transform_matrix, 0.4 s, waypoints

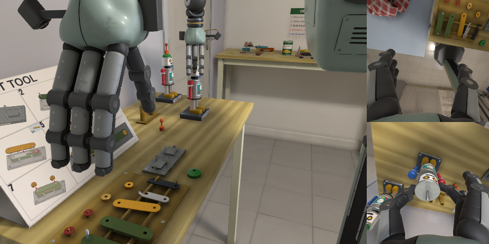R 475 -333 1049, 1 0 -100, -28 96 0, 42, tips 0 -32 144, 23 78 145, 0 28 146, -23 78 145. L 355 432 1147, 0 0 -100, 0 -100 0, 126, tips 0 76 145, 23 -74 147, 0 -74 147, -23 -74 147. Base. Camera 201 685 1269, 28 -88 -39, -96 -30 -1
right matrix: -0.961 -0.277 0.009 0.475 -0.277 0.961 0.002 -0.333 -0.009 0.000 -1.000 1.049; gripper: 0.042; thumb: 0.000 -0.032 0.144; index: 0.023 0.078 0.145; middle: 0.000 0.028 0.146; ring: -0.023 0.078 0.145
left matrix: 1.000 0.000 -0.001 0.355 0.000 -1.000 -0.002 0.432 -0.001 0.002 -1.000 1.147; gripper: 0.126; thumb: 0.000 0.076 0.145; index: 0.023 -0.074 0.147; middle: 0.000 -0.074 0.147; ring: -0.023 -0.074 0.147
base: 0.000 0.000 0.000

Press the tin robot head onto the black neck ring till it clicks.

right matrix: -0.961 -0.277 0.001 0.474 -0.277 0.961 0.004 -0.333 -0.002 0.004 -1.000 1.032; gripper: 0.027; thumb: 0.000 -0.002 0.133; middle: 0.000 -0.016 0.124
left matrix: 1.000 0.000 -0.003 0.356 0.000 -1.000 -0.002 0.432 -0.003 0.002 -1.000 1.147
